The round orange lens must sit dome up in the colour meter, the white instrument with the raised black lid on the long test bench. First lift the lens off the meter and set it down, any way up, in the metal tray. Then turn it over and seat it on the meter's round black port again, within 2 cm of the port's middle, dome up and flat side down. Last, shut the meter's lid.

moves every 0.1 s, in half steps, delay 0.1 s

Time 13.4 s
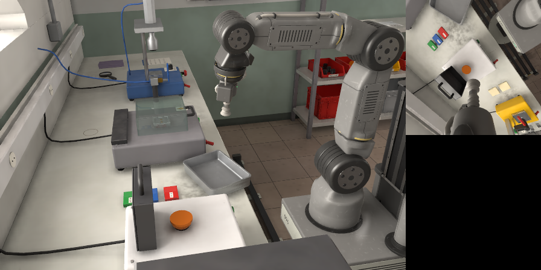C528 R512594450492599515595512471040e599560465

hold
R497506499500496500500
R494516496499492503500
R487530495496486506500
R482542493495478509500
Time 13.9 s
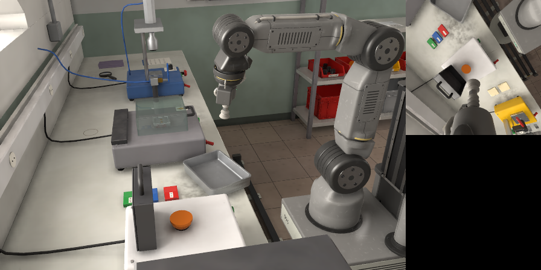C528 R511596449490599514596513476040e599560465

R478552490495472509500
R476558489493470509500
R472562490494468511500
R471564488494466511500
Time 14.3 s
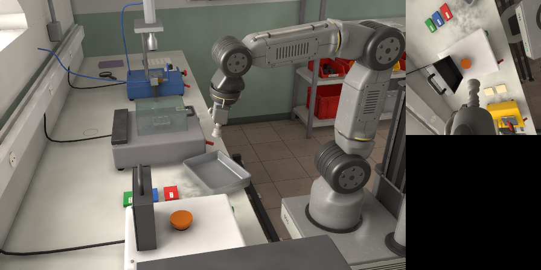C528 R506608447482598506598519496040e600560466

R468570485493468509500
R463578485493470509500
R460584487495476509500
R459584489496484506500
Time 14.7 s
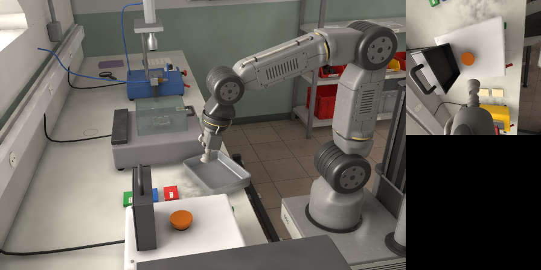C528 R498625444474597496595526518040e595560466

R459580489499492503500
R461574490
R468560492
R478540494
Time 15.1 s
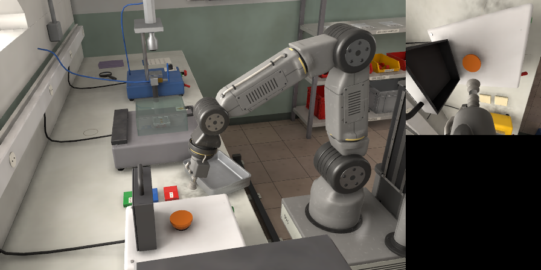C528 R489642442473596494593527523040e582561463

R488522498
R496510500
hold
hold
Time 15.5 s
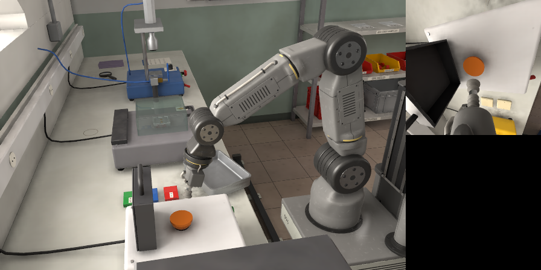C528 R487647441473596494593528523040e577562462

R498502501499500498460
R496508500500500496500
R493516499502500490500
R490528496504500483500
R488536497504500479500
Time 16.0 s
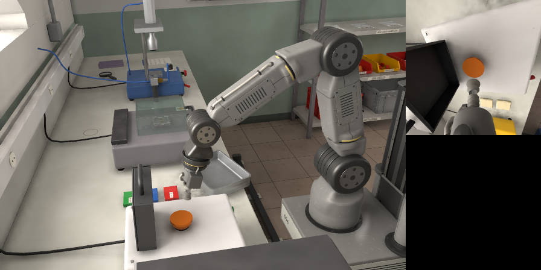C528 R486648441477597495594524523040e574562462

R486538497504500479500
R486538497504502479500
R488532497504502483500
R492524497503500488500
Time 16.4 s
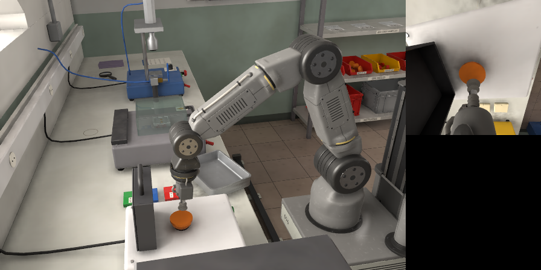C528 R483658440495600498597505523000e559567459

R497518499501500493500
R498518501500500496500
R498518501
R499516498
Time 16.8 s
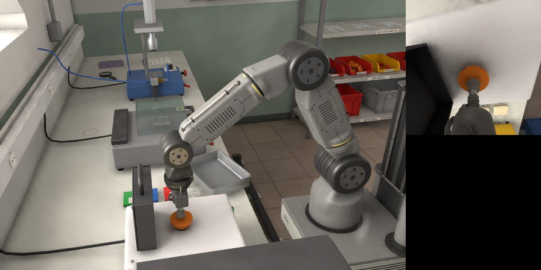C528 R482662440500600500597500523000e556569458

R500510500
hold
hold
R500504500e497502508
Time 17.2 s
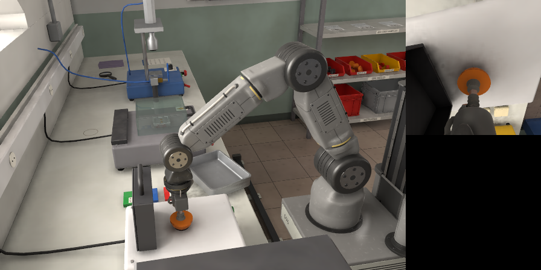C528 R482663440500600500597500523000e555569458

Re492502523
Re490502533
Re489504535
Re490506537
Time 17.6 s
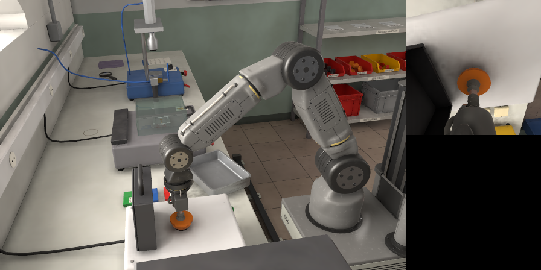C528 R482663440500600500597500523000e554569462

Re488508538
Re487508540
Re486510543
R500504500e486514543
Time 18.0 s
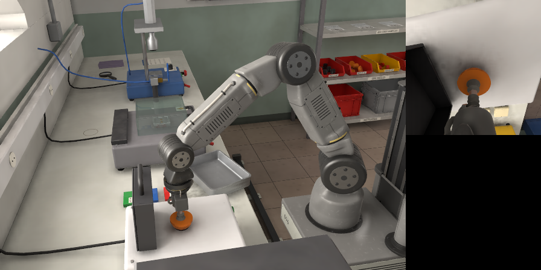C528 R482663440500600500597500523000e551571470

Re485516546
Re482520549
Re481524552
Re480528554
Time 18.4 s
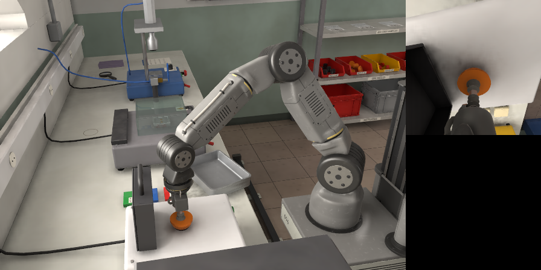C528 R482664440500600500597500523000e548574480

R502498504501500502500e487526551
R503484512499500507500e511504532
R505464522497502512500e541478515
R508450540495502519500
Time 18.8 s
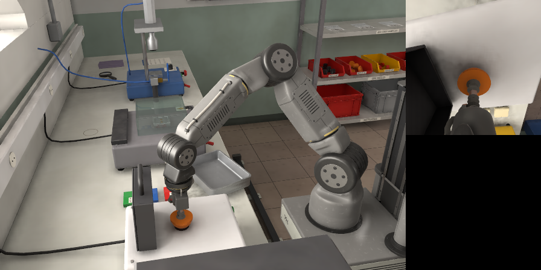C528 R482661442496600499597504523000e550576490

R514452559497504523500
R519472581501510523500
R522490593503512523500
R523498601502514521500e583472486
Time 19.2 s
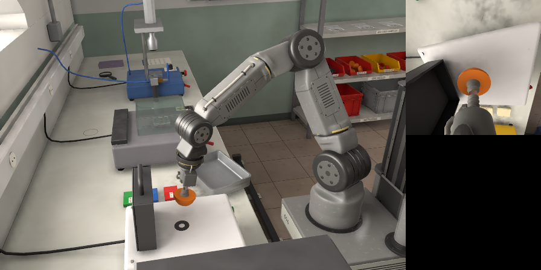C528 R485653456479598499596521517000e570567489

R525502605503516523500e575480488
R523504605505514522500e567484484
R523506605504514520500e555490487
R525510605504514520500
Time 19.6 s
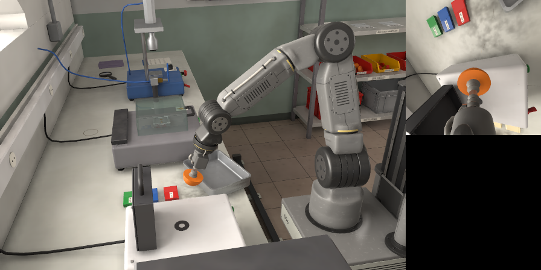C528 R491653479463593504593537508000e585563487

R524514603506514519500
R523518599505512517500
R520524594507510517500
R521528591507508517500
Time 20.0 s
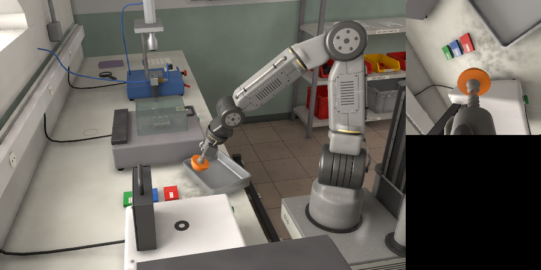C528 R496657502451586511587549501000e591564489

R521530589508508514500
R521532591508508514500
R521532589508508514500
R521530585508508514500
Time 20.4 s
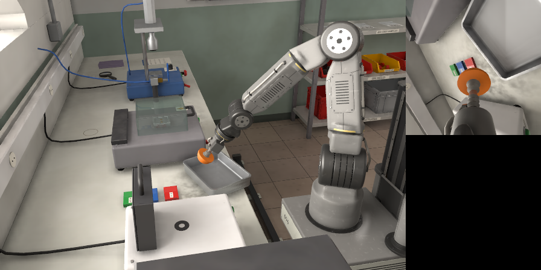C528 R500664522442579519581559499000e588565493

R518526573507508512500
R513518551506506508500
R508510534
R503504518501502502500
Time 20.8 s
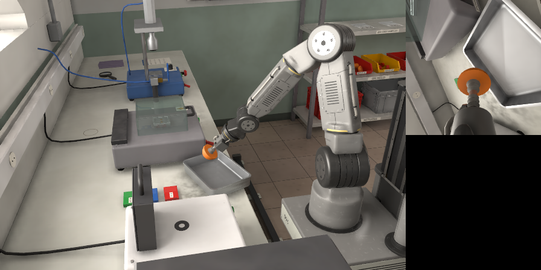C528 R503669535437574524576565498000e584566495

R501502506
hold
hold
R499508503500500504500
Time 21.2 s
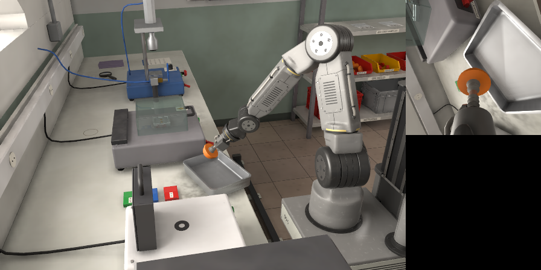C528 R504669537437573525575566498000e583566496

R495516504500502511500
R491526508501504517500
R488536512500506522500
R487544516500508526500
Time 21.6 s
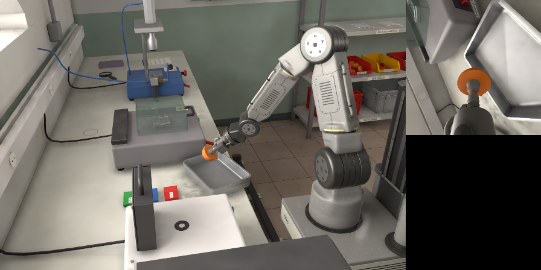C528 R502673538432568526570571497000e580568499

R486546517502508530500
R487542516501508528500e480550570
R490536513501508523500e487548562
R493528509501506517500
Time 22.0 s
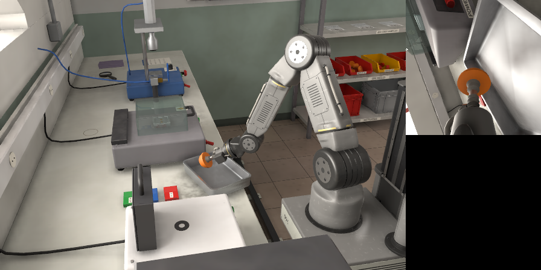C528 R499684542420551531552585493000e573580516

R493522505501502513500
R497520503501502508500
R499520503500502504500
R498518501
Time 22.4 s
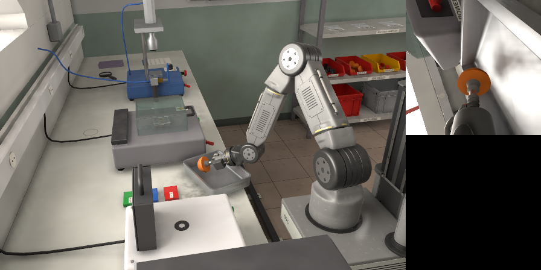C528 R498689544417544534544589492000e571586522

R500516500
R500510500
R500504500
hold
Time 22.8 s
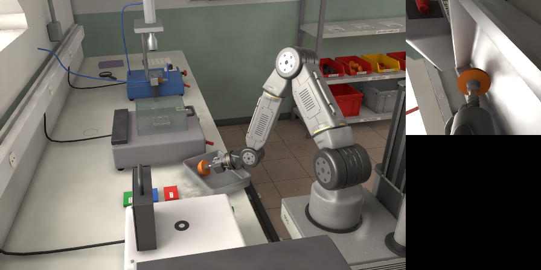C528 R498692544417544534544589492000e570588523

hold
R500500500500500500530
hold
hold
hold
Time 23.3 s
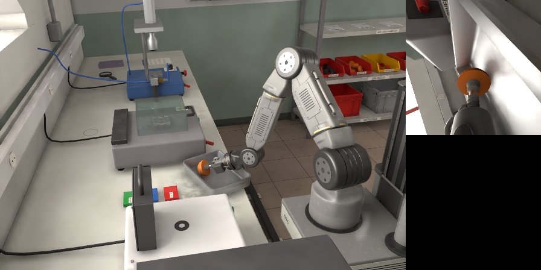C528 R498692544417544534544590492000e570588523

hold
hold
R504496498499500498500
R513486495498500496500
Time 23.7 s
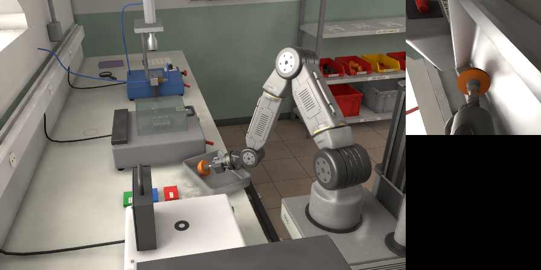C528 R498692544417544533544589492040e570587523

R515476494495500489500
R506472498491500480500
R498470501489500474500
R496470502489500468500
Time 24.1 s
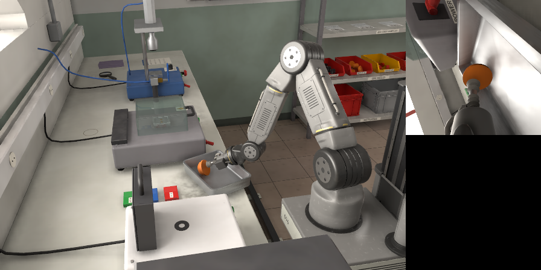C528 R500687543421552532551585489040e572581517

R494470502488498466500
R490474502488496466500
R487480505490496465500
R483486507492494466500
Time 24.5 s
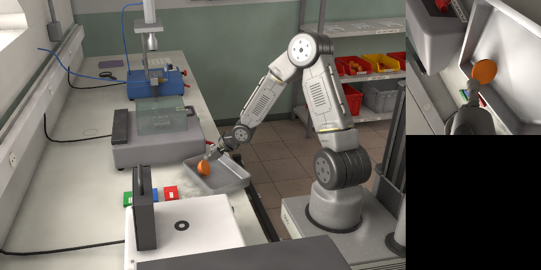C528 R499681543436572525571569483040e575574507

R480490509493492468500
R480494509494490470500
R483496507495492474500
R489498505497494482500
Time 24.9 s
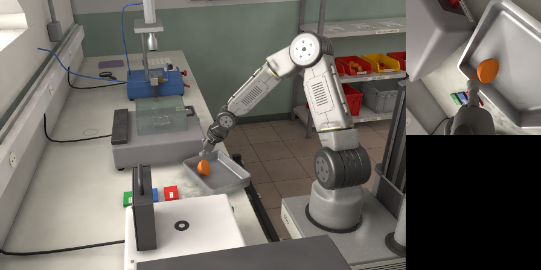C528 R494678545454587518586548484040e576576511

R494498501498496490500
R498500501
hold
hold
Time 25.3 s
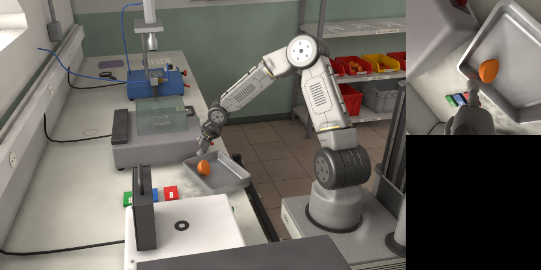C528 R493678546462591515591540486040e574577513

R485506506499498494500
R472514510497496488500e464520513
R464528513496496486500e454530520
R465538515499496487500e455538526
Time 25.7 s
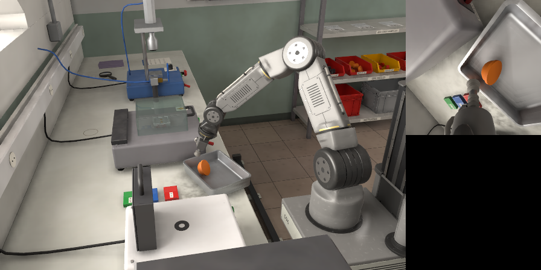C528 R490679547466593514592536487040e571580515

R478546509499498492500e464536522
R493550503e476526515
R506540498e486514508
R515528494e496504502
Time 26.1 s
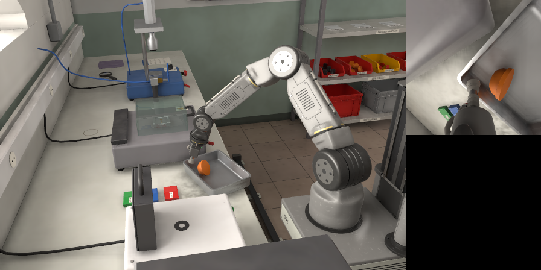C528 R485689549472595512595530488040e563587519

R524506490502500499500e508490494
R528484488e521478487
R531476487e526474485
R531476487e528474484
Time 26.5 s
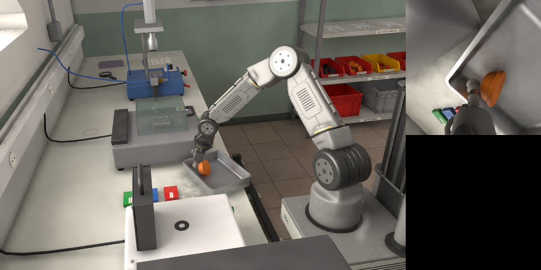C528 R489691547472595513595530489040e564585518

R531480485e525476483
R535484485e525478483
R537486484498496496500e526480485
R537488484497494493500e523482488
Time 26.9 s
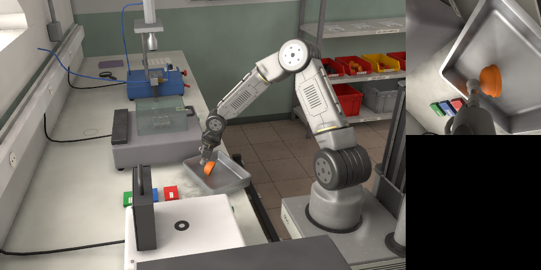C528 R497686544472595513595530489040e570580514

R533490486498494490500e520486491
R528494488499496492500e517492493
R517496493498496494500e509496496
Re504498498
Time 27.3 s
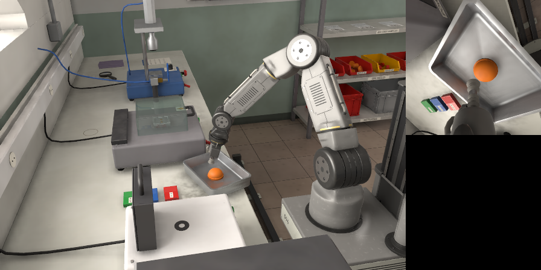C528 R504684541477597511597524492040e575576512

R500500500
hold
hold
R502504499498500496460
R504506498496500491500
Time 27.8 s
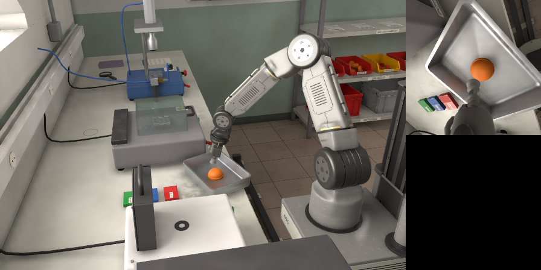C528 R505684540478597509597523493040e575576512

R504512498494502485500
R504516500492502482500
R506516499491500480500
R506518499492500482500
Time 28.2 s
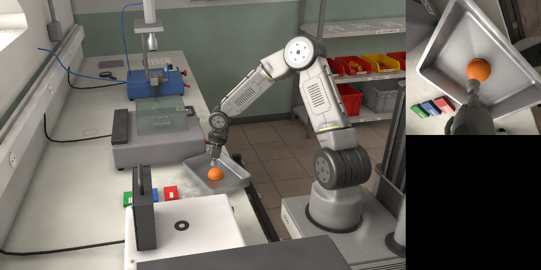C528 R506687540490599504599510492000e571580515

R504518498494500485500
R502518499496500491500
R503518501
R500516500501500497500
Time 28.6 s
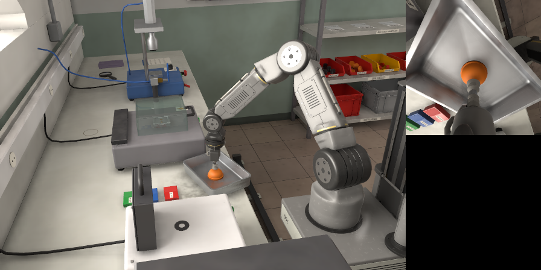C528 R507690540499600500600501491000e569583517

R500510500
hold
hold
R499486498
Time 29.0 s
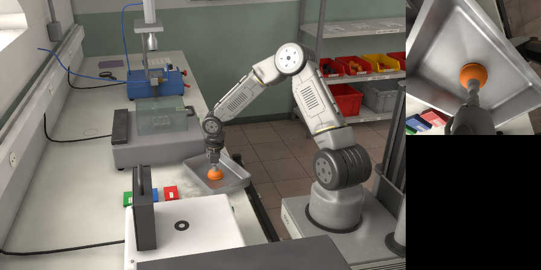C528 R507692540500600501600500492000e567584518

R500466496501504502500
R499442487503510507500
R494426476505516513500
R491416469507522517500
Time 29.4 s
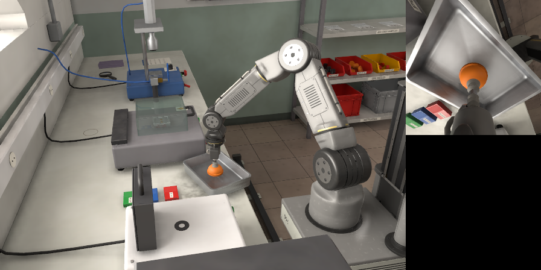C528 R507683538496600503599504486000e572576510

R491412465508526518500
R489414455508522518500
R485420445508516518500
R482436432504508516500
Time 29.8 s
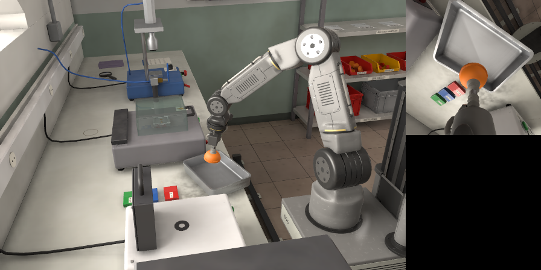C528 R505666530485598510594517472000e577567496

R479452420502500510500
R477468410501490506500
R475480406500484504500
R476486404497482503500
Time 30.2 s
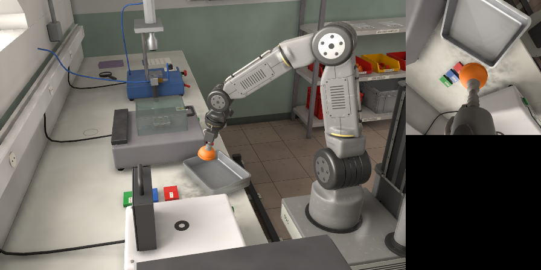C528 R500655513476596513592527472000e581562478

R476488404497480503500
R476492402497478499500
R474496403498478496500
R475500404499478492500e483502522
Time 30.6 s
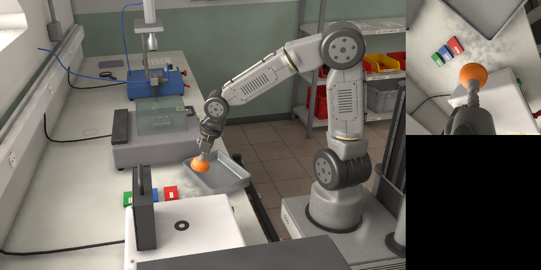C528 R495652491473596508595528486000e582561470

R476502402497478488500e472508542
R475504404497478488500e458514550
R475508404498476486500e444518548
R474508404498476486500e434524539
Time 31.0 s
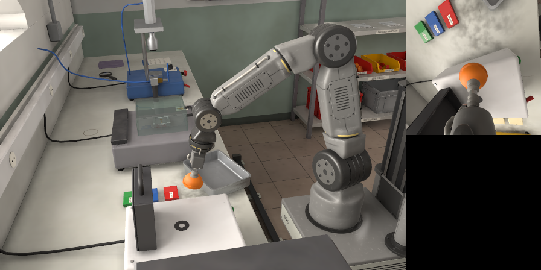C528 R490652469480598503598520502000e576563477

R475508406498478486500
R479512420499482487500
R483518434499488487500
R488526446500492489500
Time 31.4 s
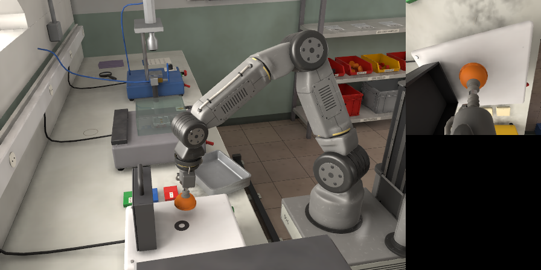C528 R484655447492600500598508519000e557570483

R490532456501496491500
R492530471501498493500
R496524484502500495500
R499520494501500497500
